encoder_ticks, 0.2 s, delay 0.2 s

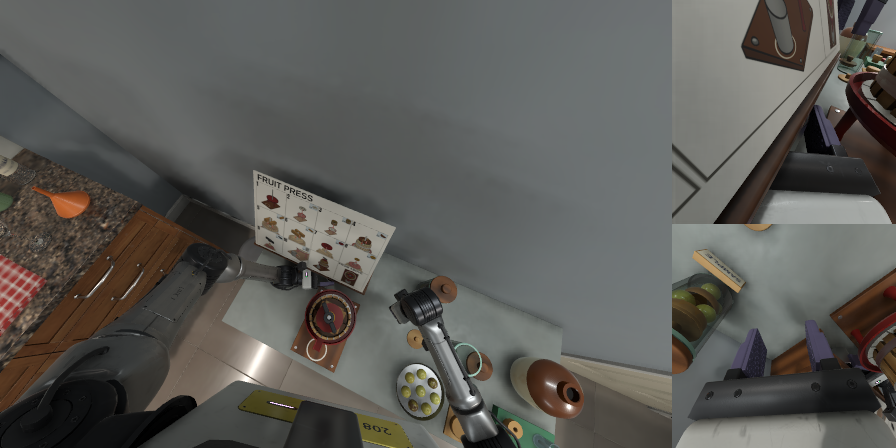R joints -12 23 -26 122 15 -100 -7, 267 -192 146, 0 0 -100, -67 75 0, 50. L joints 38 24 -121 61 -130 -59 -2, 337 56 56, 25 -97 -1, -97 -25 -1, 56. Torso joints 562. Base. Head 11 69. Camera 215 11 905, 36 7 -93, 19 -98 0
1910,2314,1747,3437,2218,913,1965,50,2479,2318,668,2743,563,1372,2021,56,562,0,0,2048,2175,2830

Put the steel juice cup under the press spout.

1910,2313,1747,3437,2218,913,1965,50,2470,2374,668,2771,566,1349,2019,46,562,0,0,2048,2175,2829
